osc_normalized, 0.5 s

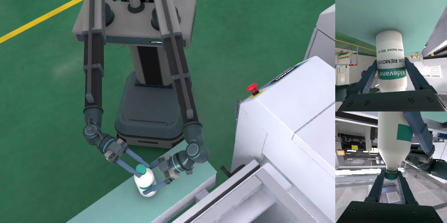R 890 229 1109, 49 87 0, -87 49 0, 32. L 890 221 995, 36 -80 -48, 91 41 0, 69. Camera 1350 492 2229, -53 -16 -84, -15 98 -9

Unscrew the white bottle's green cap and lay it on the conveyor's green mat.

[-0.001, -0.004, 0.001, 0.005, -0.011, 0.598, 1.00, 0.000, 0.000, 0.000, 0.000, 0.000, 0.000, -0.47]
